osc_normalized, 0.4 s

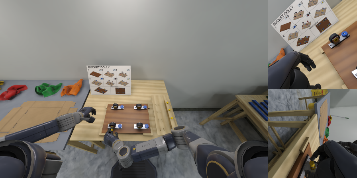R 292 152 62, 73 -2 -68, 2 100 0, 16, tips 15 25 124, 15 68 125, 7 43 74, -10 41 66, -21 39 59. L 381 302 137, 0 -1 -100, -100 0 0, 42, tips 15 -18 124, 24 -75 125, 6 -76 125, -10 -40 66, -21 -40 59. Base. Head 0 49. Camera 110 2 758, 66 0 -75, 0 -100 0

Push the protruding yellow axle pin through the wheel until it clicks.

[0.059, -0.039, 0.005, 0.000, 0.000, 0.000, 0.66, 0.000, 0.000, 0.000, 0.000, 0.000, 0.000, 0.000, 0.000, 0.000, 0.000, 0.000, 0.000, 0.000, 0.000, 0.000, 0.000, -0.002, 0.001, 0.000, 0.000, 0.000, 0.12, 0.000, 0.000, 0.000, 0.000, 0.000, 0.000, 0.000, 0.000, 0.000, 0.000, 0.000, 0.000, 0.000, 0.000, 0.000, 0.000, 0.000, 0.000, 0.000, 0.000]
